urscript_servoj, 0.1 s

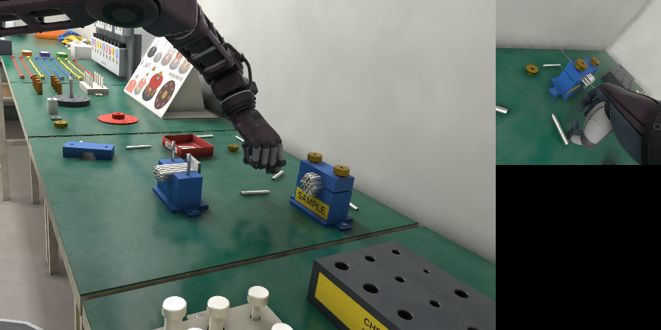R joints 109 31 -130 88 72 -74 123, 593 -223 50, 7 4 -100, 49 -87 0, 9, tips 15 24 91, 15 55 92, 6 37 63, -8 34 55, -18 33 49. Torso joints 553. Base. Camera 283 -895 312, 36 87 -32, 93 -35 11
servoj([1.9096, 0.5395, -2.2636, 1.5294, 1.2537, -1.2994, 2.1460])
rq_move(227)
set_thumb([0.015, 0.024, 0.091])
set_index([0.015, 0.055, 0.092])
set_middle([0.006, 0.037, 0.063])
set_ring([-0.008, 0.034, 0.055])
set_little([-0.018, 0.033, 0.049])
set_torso([0.553])
set_base([0.000, 0.000, 0.0000])

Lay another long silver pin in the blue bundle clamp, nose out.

servoj([1.8978, 0.5330, -2.2633, 1.5188, 1.2491, -1.2933, 2.1479])
rq_move(226)
